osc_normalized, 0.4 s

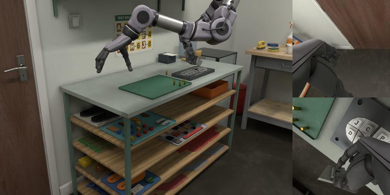R 72 -390 975, -57 79 -23, 29 -7 -95, 8, tips 15 29 125, 22 61 126, 5 45 63, -12 43 55, -28 40 51. L 593 425 1133, 0 0 -100, -100 0 0, 96, tips 15 12 123, 26 -105 124, 5 -106 125, -16 -106 122, -40 -102 103. Base. Camera 525 1429 1389, -5 -94 -35, -100 5 1

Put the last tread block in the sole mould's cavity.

[-0.174, -0.101, 0.052, 0.216, -0.534, 0.205, 1.00, 0.000, 0.000, 0.000, 0.000, 0.000, 0.000, 0.000, 0.000, 0.000, 0.000, 0.000, 0.000, 0.000, 0.000, 0.000, 0.000, 0.000, 0.000, 0.000, 0.000, 0.000, -1.00, 0.000, 0.000, 0.000, 0.000, 0.000, 0.000, 0.000, 0.000, 0.000, 0.000, 0.000, 0.000, 0.000, 0.000, 0.000, 0.000, 0.000, 0.000]
